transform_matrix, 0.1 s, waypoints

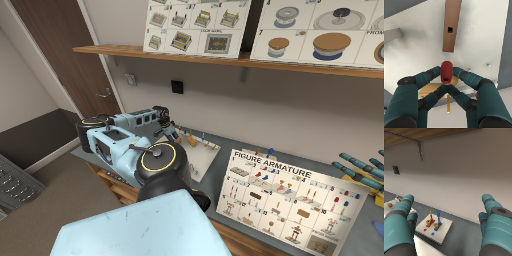R 642 163 338, 21 98 -8, 98 -21 0, 112, tips 19 -66 131, 19 66 131, -19 66 131, -19 -66 131. L 140 690 97, 22 11 -97, -39 92 2, 14, tips 18 13 130, 19 -17 130, -19 -7 130, -19 4 131. Base. Head 72 38. Camera 78 85 655, 24 75 -62, 95 -30 0
right matrix: 0.021 0.978 0.207 0.642 0.078 -0.208 0.975 0.163 0.997 -0.005 -0.081 0.338; gripper: 0.112; thumb: 0.019 -0.066 0.131; index: 0.019 0.066 0.131; middle: -0.019 0.066 0.131; ring: -0.019 -0.066 0.131
left matrix: -0.896 -0.386 0.221 0.140 -0.370 0.922 0.110 0.690 -0.246 0.017 -0.969 0.097; gripper: 0.014; thumb: 0.018 0.013 0.130; index: 0.019 -0.017 0.130; middle: -0.019 -0.007 0.130; ring: -0.019 0.004 0.131
base: 0.000 0.000 0.000
head: 1.264 0.668

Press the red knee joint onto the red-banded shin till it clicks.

right matrix: 0.022 0.976 0.218 0.643 0.078 -0.219 0.973 0.164 0.997 -0.004 -0.081 0.338
left matrix: -0.957 -0.183 0.226 0.224 -0.176 0.983 0.051 0.637 -0.232 0.009 -0.973 0.119; gripper: 0.000; thumb: 0.018 -0.008 0.119; index: 0.019 0.016 0.111; middle: -0.019 0.025 0.107; ring: -0.019 -0.029 0.107
head: 1.258 0.669
